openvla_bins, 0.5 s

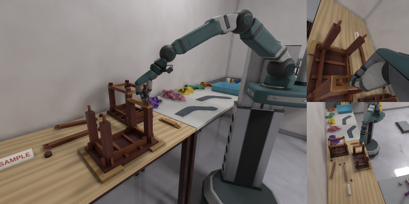R -45 -15 710, 0 94 33, -99 4 -13, 0, tips 15 40 125, 17 50 125, 7 43 71. Base. Camera 1267, 0 -94 -33

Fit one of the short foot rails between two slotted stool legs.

129 137 131 128 128 128 0 128 129 127 128 128 128 128 128 124 128 128 128
